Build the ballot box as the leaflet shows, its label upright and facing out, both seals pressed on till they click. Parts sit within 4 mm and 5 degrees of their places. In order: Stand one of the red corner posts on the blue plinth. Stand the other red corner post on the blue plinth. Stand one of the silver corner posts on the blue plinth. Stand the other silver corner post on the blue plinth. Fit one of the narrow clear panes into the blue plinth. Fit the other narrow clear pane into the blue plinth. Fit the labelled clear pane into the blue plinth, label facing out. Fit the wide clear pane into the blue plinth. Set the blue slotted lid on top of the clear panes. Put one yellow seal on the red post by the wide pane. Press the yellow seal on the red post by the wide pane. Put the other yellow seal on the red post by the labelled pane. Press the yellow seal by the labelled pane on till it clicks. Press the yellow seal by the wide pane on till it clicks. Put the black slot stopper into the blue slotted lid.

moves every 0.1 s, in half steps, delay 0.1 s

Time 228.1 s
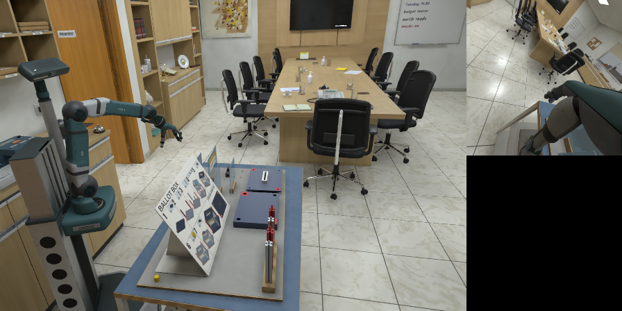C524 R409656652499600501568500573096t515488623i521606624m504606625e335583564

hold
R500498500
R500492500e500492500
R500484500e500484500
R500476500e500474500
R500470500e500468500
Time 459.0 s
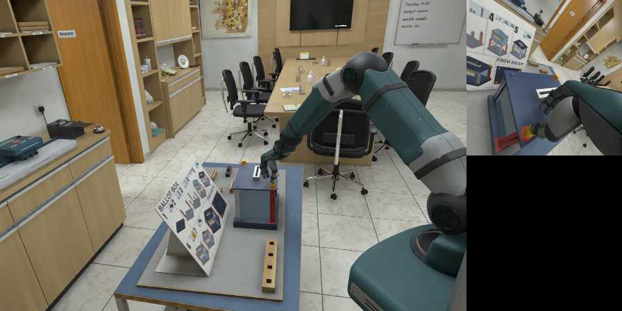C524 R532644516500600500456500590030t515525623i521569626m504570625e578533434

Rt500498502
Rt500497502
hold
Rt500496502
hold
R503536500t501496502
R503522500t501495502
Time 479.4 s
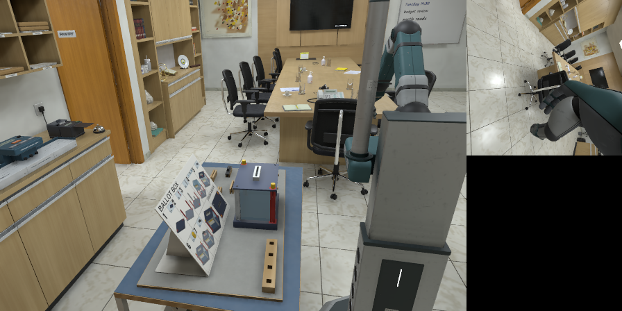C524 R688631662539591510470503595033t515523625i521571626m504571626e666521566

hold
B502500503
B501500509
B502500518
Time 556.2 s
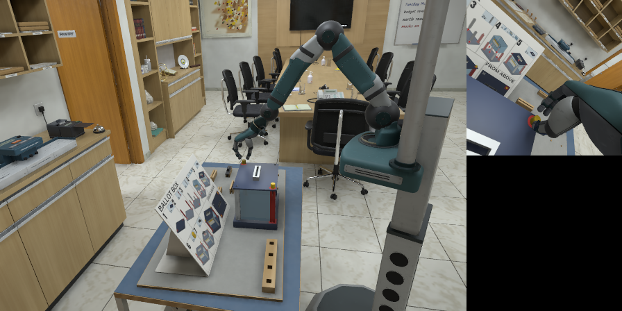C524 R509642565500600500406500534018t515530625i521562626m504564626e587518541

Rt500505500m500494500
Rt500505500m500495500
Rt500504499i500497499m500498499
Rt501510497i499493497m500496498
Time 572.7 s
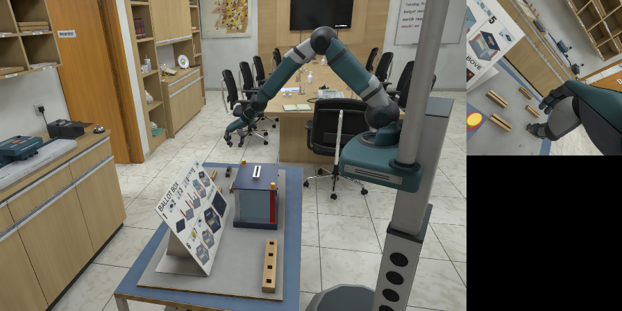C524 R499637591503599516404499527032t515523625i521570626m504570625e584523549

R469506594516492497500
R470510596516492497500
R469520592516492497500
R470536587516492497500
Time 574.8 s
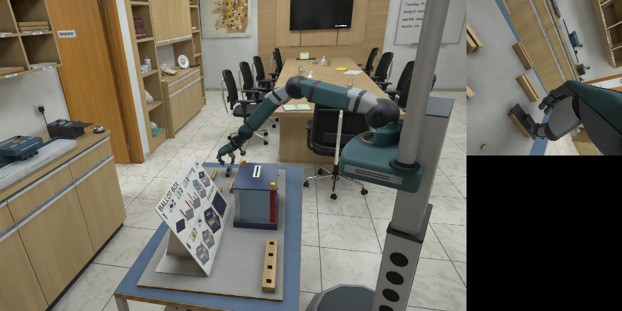C524 R488680628506593536401500516032t515523625i521570626m504570625e567569571

R503540512
R502530510
R501516506
hold
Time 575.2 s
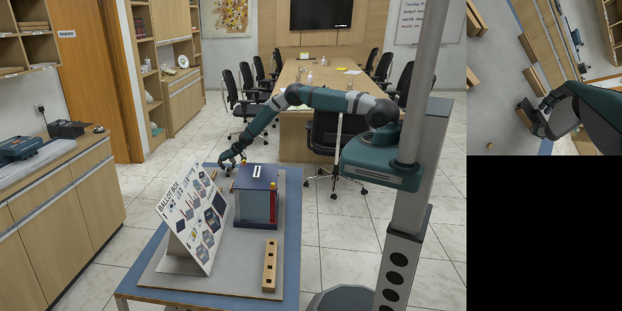C524 R488688630506593537401500516032t515523625i521570626m504570625e566576572

hold
hold
R500500500500500500500t500506500i500494500m500495500
hold
Rt500506500i500494500m500495500
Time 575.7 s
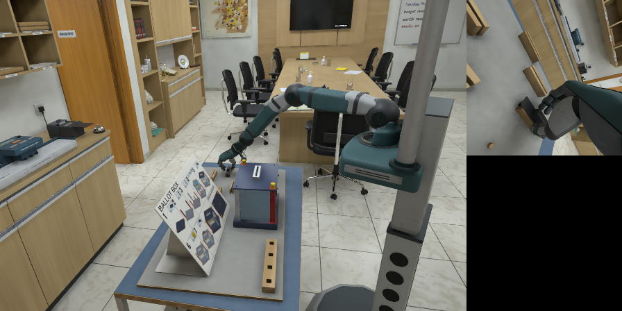C524 R488688630506593537401500516026t515526625i521567626m504568625e566577573

Rt500505500i500494500m500495500
Rt500505500i500494500m500495500
Rt500505500i500494500m500495500
Ri500493500m500495500
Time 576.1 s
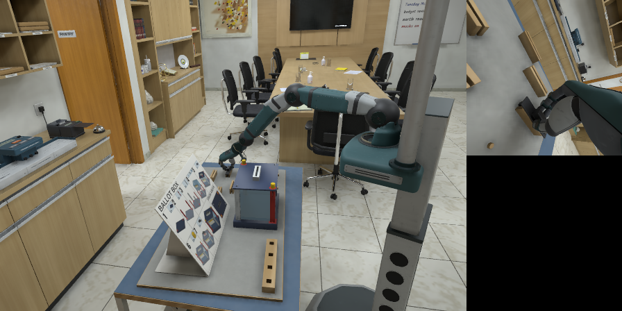C524 R488688630506593537401500516014t515532625i521560626m504561625e566577573

Rt500500499i500499499m500495500
Rt500500499m500495500
Rt501508498i499494498m500499499
Rt501514497i499490498
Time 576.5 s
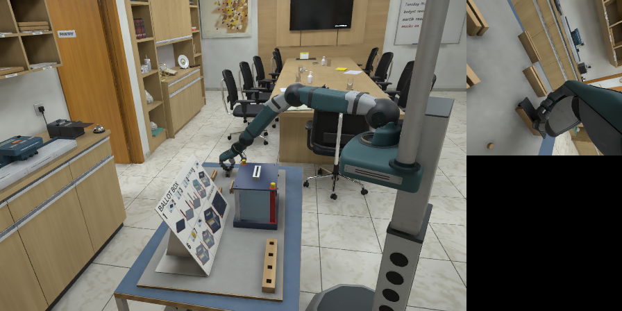C524 R488688630506593537401500516012t515531625i521558625m504557626e566577573

Rt502518495i499489497m500498498
R501490502m500496498
R501474502t501515495i499489496
R501452502
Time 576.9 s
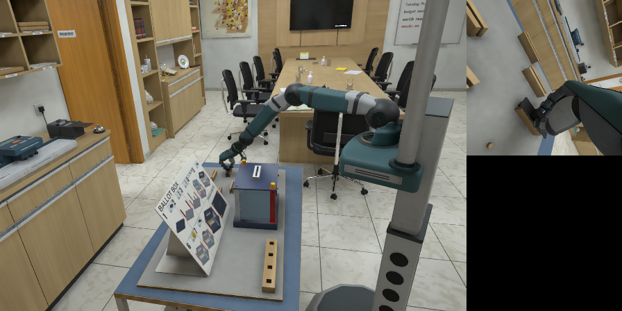C524 R488687630506593537401500516009t515534625i521557626m504558625e567577572

R502432499
R500414500t501511497i500491497m501497499
R500402500
R500394500
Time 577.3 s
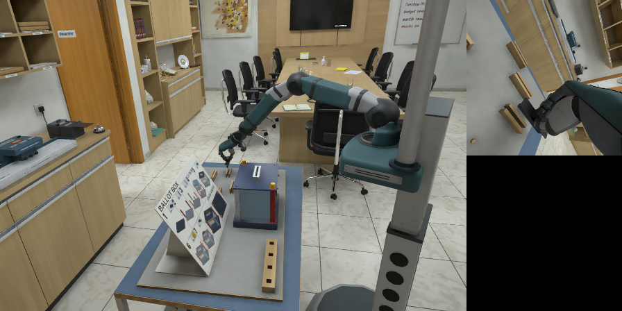C524 R488671630506593537401500516009t514533625i521557626m504559625e568565571

R500390500t502513496i499490497m500496498
R500392500t502515495i499490496
R502392499i499489496m500495497
R508400485497500499500m500495498
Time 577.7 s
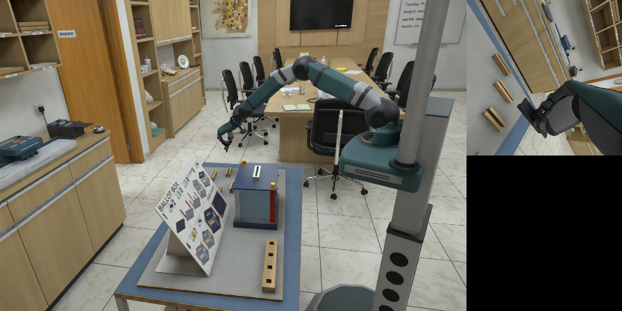C524 R488648630506593537401500516009t514534625i521557626m504559625e573549568

R519414460496500500500t502514496i499490496m500496498
R526440434494500501500t502515495
R533468416492500502500m500495498
R538490407490502502500i500489496
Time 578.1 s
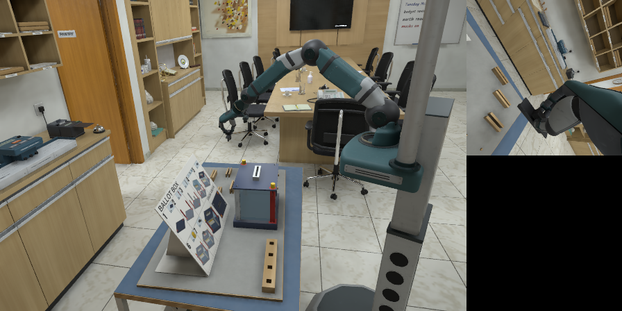C524 R493632620505594534401499516009t514534625i521557626m504558625e579534561

R537500405489502501500
R537502405489500501500
R536502403489500501500
R538502402487500502500
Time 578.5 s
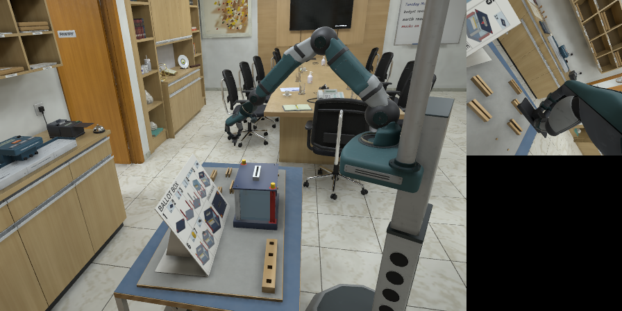C524 R501631599503596528401499516009t515534624i522557626m504559625e586523552

R535500401487500502500
R535500401487500502500
R535502401487500502500
R533500402487500502500
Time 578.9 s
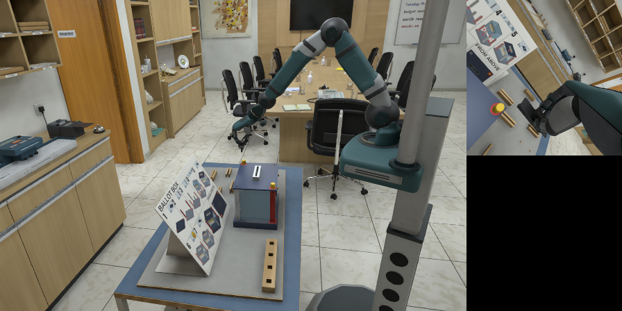C524 R509631579502598520401498517009t515534624i522557626m504559625e591516543

R532500400487500500500
R532500400485500501500
R533500402485500501500
R531500408487500500500
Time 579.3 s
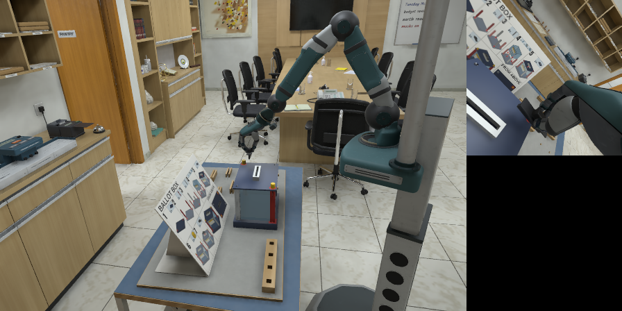C524 R516631558500599510401499517009t515534624i522557626m504559625e597511536

R526500419488498499500
R520498435491498500500
R513500454494500501500
R509500472496500500500
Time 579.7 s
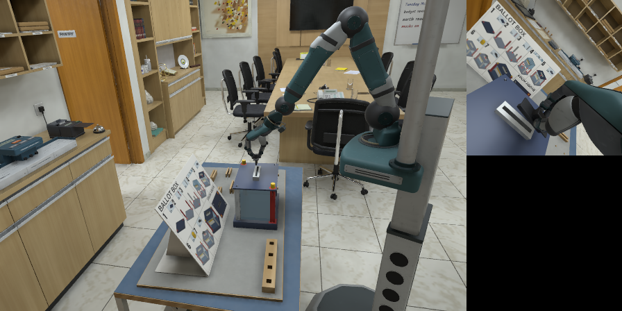C524 R522631543500600503401500516009t515534624i522557626m504559625e602508530

R502500486497500499500t502511497i499492497m500496498
hold
hold
hold
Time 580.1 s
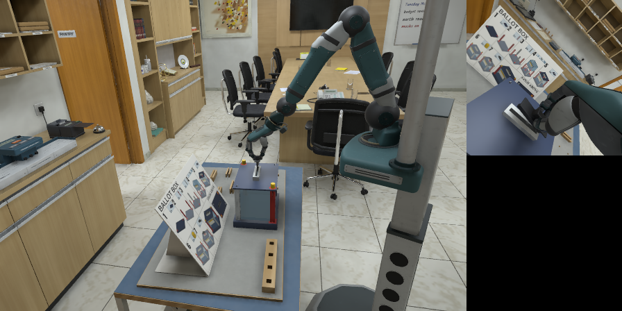C524 R522631540500600501401500516009t515533625i522557626m504558625e603508529

hold
R500500500497504504500
R500500500496508506500
R500502500494508507500
R500504500494508507500
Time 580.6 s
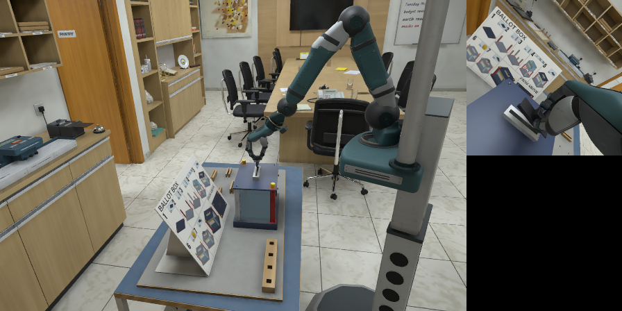C524 R522631540498600500402498519009t515533625i522557626m504558625e603508529

R500508500
R501514502499502503500
R501520502
R501524502
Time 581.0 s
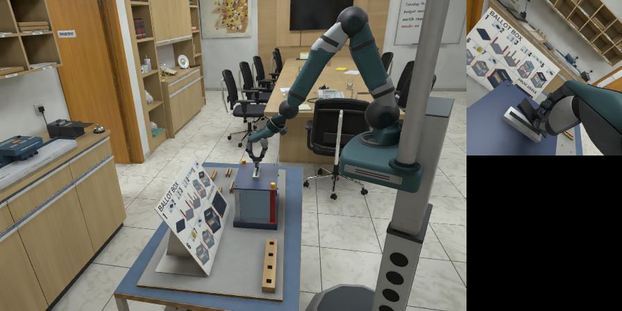C524 R522633540495600498403495523009t515533625i522557626m504558625e601508529

R500526500
R501526497
R499524494498500501500
R500520491
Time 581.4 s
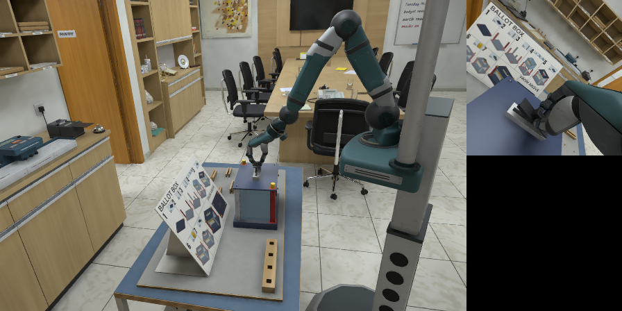C524 R522639540494600497403495523009t515533625i522557626m504558625e596511530

R499516489498500501500
R498514487497500499500
R498510492
hold
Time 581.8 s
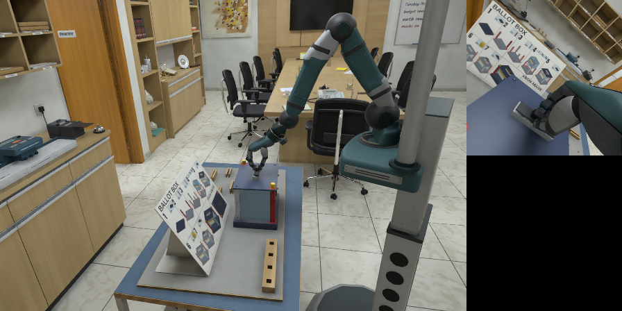C524 R522642538494600496403495523009t515533625i522557626m504558625e593513530

hold
Rt502510497i499494498m500497499
Rt501503499i500498499m500499499
Rt500499500i500501500m500501500
Rt500497500i500503500m500503500
Rt500495500i500505500m500505500
Rt501487499i500516499m500514500
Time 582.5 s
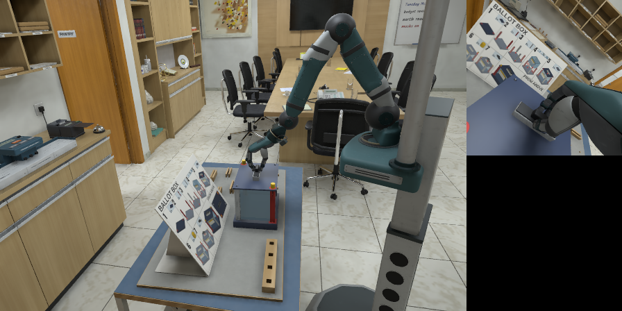C524 R522643537495600496403496523014t514531625i522559626m504561624e593513530

Rt501490500i500513500m500511501
Rt500494500i500508500
Rt500499500
Rt500501500
R500496500
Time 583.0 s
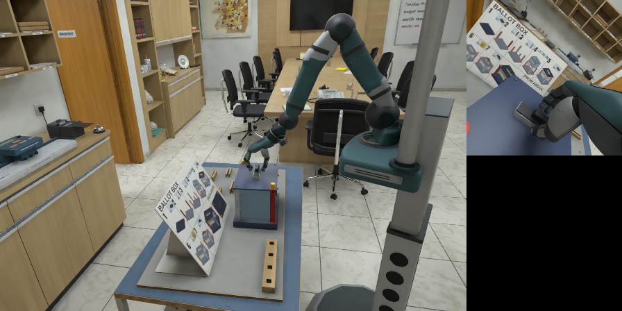C524 R522643537495600496403496523036t515521624i522572626m504572625e593513530

R500474500
R504452503
R516438524503502501500
R530438545506504499500
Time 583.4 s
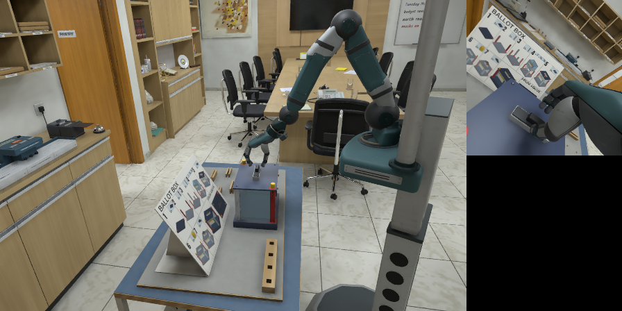C524 R522636538494600496403495523036t515522624i522572626m504572625e597510529

R542452566512504497500
R550466578514504496500
R552474582515506495500
R555476583515506495500
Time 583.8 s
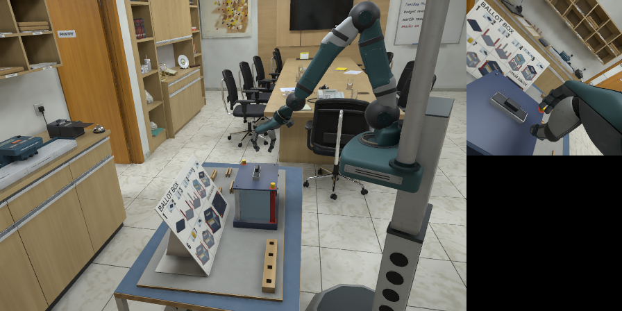C524 R531626552496600504404495526036t515522624i522572626m504572625e611505530

R555476583514506493500
R552478577514506493500
R543482562511504495500
R530488544508502494500
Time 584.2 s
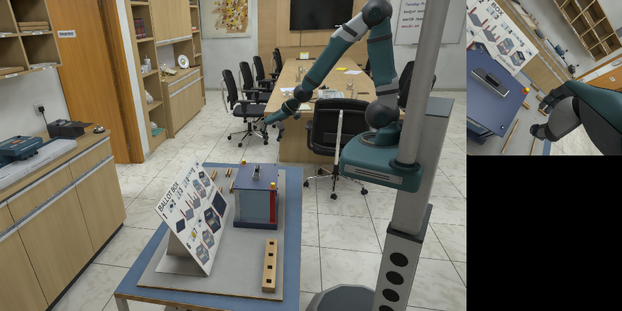C524 R542621568500599514404496529036t515522624i522572626m504572625e621503530

R516494525
hold
R503500505
hold
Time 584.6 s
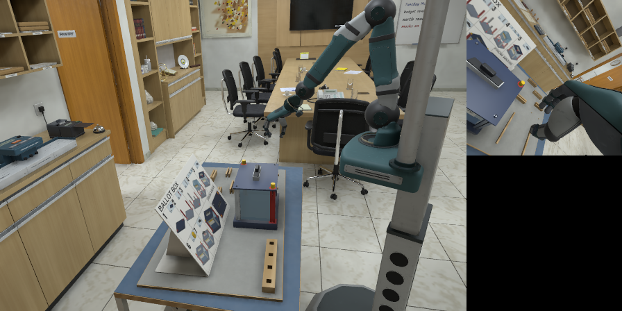C524 R545620572502599516405497530036t515522624i522572626m504572625e623502530

hold
hold
hold
hold
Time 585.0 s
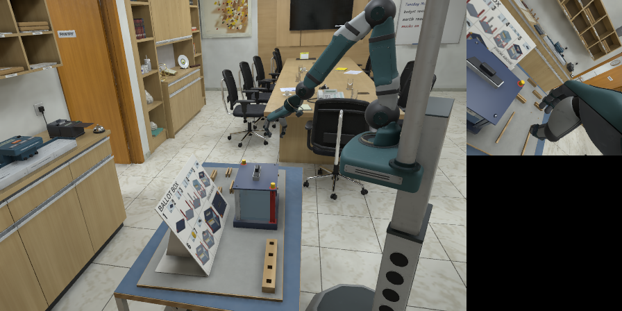C524 R545620572502599517405497530036t515522624i522572626m504572625e623502530

hold
hold
hold
hold
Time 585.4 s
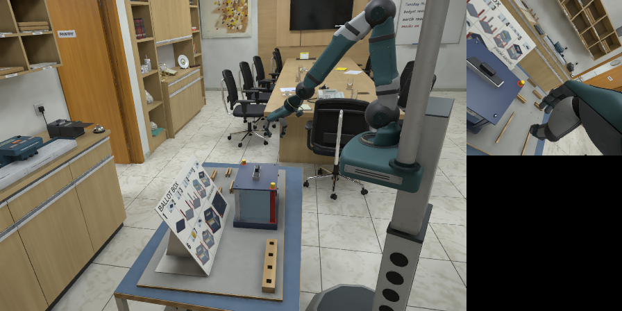C524 R545620572502599517405497530036t515522624i522572626m504572625e623502530

done
